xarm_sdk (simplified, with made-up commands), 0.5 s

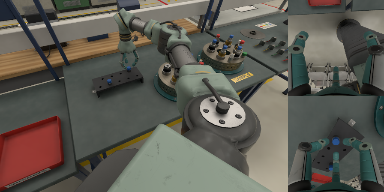R 549 -547 98, -1 0 -100, -91 42 1, 42, tips 0 -29 147, 25 15 146, -25 15 147. L 355 126 365, 0 0 -100, 0 -100 0, 142, tips 0 82 147, 71 -41 147, -71 -41 147. Base. Head -53 49. Camera 73 -65 581, 39 -53 -75, -80 -60 0
right.set_servo_cartesian([549.4, -547.3, 98.1, 179.3, -0.1, -115.1])
right.set_gripper_position(249)
right.move_thumb(0.0, -28.6, 146.6)
right.move_index(24.6, 14.8, 146.5)
right.move_middle(-25.3, 14.6, 146.6)
left.set_servo_cartesian([355.2, 126.4, 364.6, -179.9, 0.1, 0.1])
left.set_gripper_position(850)
left.move_thumb(0.0, 82.0, 146.6)
left.move_index(71.1, -41.0, 146.5)
left.move_middle(-71.1, -41.0, 146.5)
base.move(0.0, 0.0, 0.0)
head.move(-53.0, 48.6)

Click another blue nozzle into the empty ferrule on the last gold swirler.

right.set_servo_cartesian([548.8, -547.7, 79.7, 179.7, -0.3, -115.1])
right.set_gripper_position(185)
right.move_thumb(0.0, -23.6, 146.6)
right.move_index(20.6, 11.8, 146.5)
right.move_middle(-21.3, 11.6, 146.6)
left.set_servo_cartesian([355.6, 126.4, 364.4, -179.9, 0.2, 0.1])
base.move(0.0, -0.1, 0.0)
